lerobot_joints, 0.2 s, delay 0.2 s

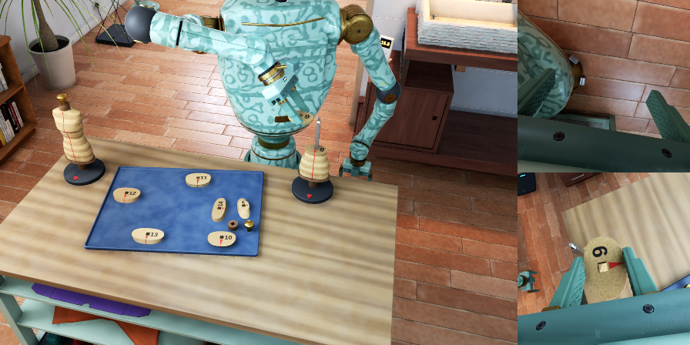R joints 132 36 -111 126 -103 46 26, 431 -17 1137, 35 55 -76, 84 -54 0, 45. L joints 8 37 -103 54 -18 -21 100, 12 358 462, 0 0 -100, 47 88 0, 110. Torso joints 337. Base. Camera 1487 -310 1862, -75 13 -65, 17 99 0
{"right_j1.pos": 131.7, "right_j2.pos": 35.9, "right_j3.pos": -111.5, "right_j4.pos": 125.9, "right_j5.pos": -103.1, "right_j6.pos": 46.1, "right_j7.pos": 26.1, "right_grip.pos": 41, "left_j1.pos": 7.5, "left_j2.pos": 37.4, "left_j3.pos": -103.3, "left_j4.pos": 54.1, "left_j5.pos": -17.7, "left_j6.pos": -21.5, "left_j7.pos": 99.9, "left_grip.pos": 100, "t1.pos": 337.2, "forward.pos": 0.0, "left.pos": 0.0, "turn_left.pos": 0.0}

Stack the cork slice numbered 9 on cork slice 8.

{"right_j1.pos": 131.7, "right_j2.pos": 36.1, "right_j3.pos": -111.5, "right_j4.pos": 125.9, "right_j5.pos": -102.9, "right_j6.pos": 46.2, "right_j7.pos": 25.8, "right_grip.pos": 37, "left_j1.pos": 7.5, "left_j2.pos": 37.5, "left_j3.pos": -103.2, "left_j4.pos": 54.3, "left_j5.pos": -17.6, "left_j6.pos": -21.7, "left_j7.pos": 99.8, "left_grip.pos": 100, "t1.pos": 337.2, "forward.pos": -10.1, "left.pos": 5.6, "turn_left.pos": 6.4}
